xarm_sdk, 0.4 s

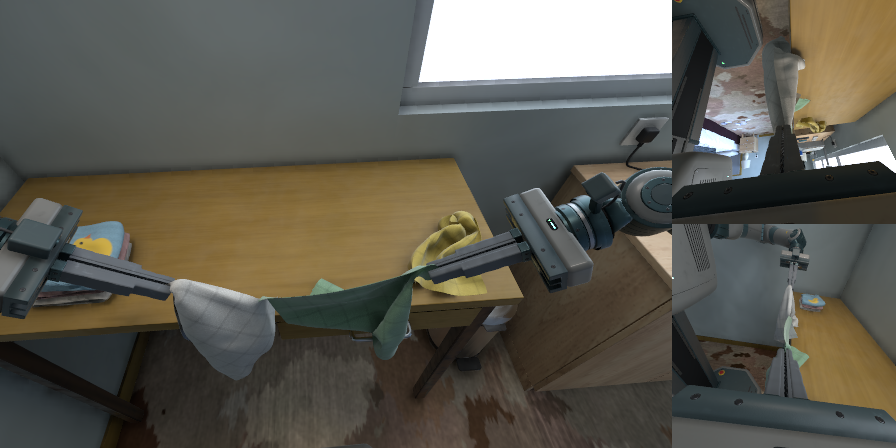R 377 -173 1020, 0 88 -47, 100 0 0, 2. L 378 211 1026, -1 -79 -61, 100 0 -1, 2. Base. Head -5 49. Camera 131 -6 1419, 66 -5 -75, -8 -100 0
right.set_servo_cartesian([376.8, -172.6, 1019.5, 179.9, -62.2, 90.1])
right.set_gripper_position(12)
left.set_servo_cartesian([378.1, 211.4, 1026.0, -179.2, 52.1, 90.4])
left.set_gripper_position(14)
base.move(0.0, 0.0, 0.0)
head.move(-4.6, 48.8)

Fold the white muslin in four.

right.set_servo_cartesian([376.3, -181.6, 1104.7, 179.7, -62.1, 90.2])
right.set_gripper_position(0)
left.set_servo_cartesian([378.5, 216.8, 1111.1, -179.3, 52.0, 90.3])
left.set_gripper_position(0)
base.move(-0.1, 0.0, 0.0)
head.move(-4.7, 48.7)
